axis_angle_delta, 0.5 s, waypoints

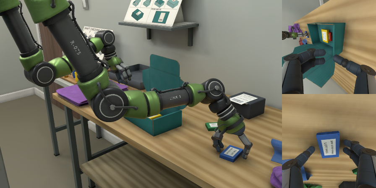R 616 -399 20, 20 5 -98, -24 97 0, 73, tips 0 -46 146, 12 44 147, -12 44 147. L 550 158 146, 14 -72 -68, 16 69 -70, 16, tips 0 17 129, 12 -16 130, -12 -16 130. Base. Camera -138 -955 575, 53 77 -35, 82 -58 -4

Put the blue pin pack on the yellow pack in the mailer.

right position: 0.0 0.0 0.0; rotation: -0.71 -0.70 0.11 0.1; gripper: 6.2; thumb: 0.0 0.7 0.0; index: 0.0 -0.6 0.0; middle: 0.0 -0.6 0.0
left position: 0.0 0.0 0.0; rotation: -1.00 -0.02 0.00 0.1; gripper: 1.6; thumb: 0.0 0.0 0.0; index: 0.0 0.0 0.0; middle: 0.0 0.0 0.0
base: 0.0 0.0 0.0
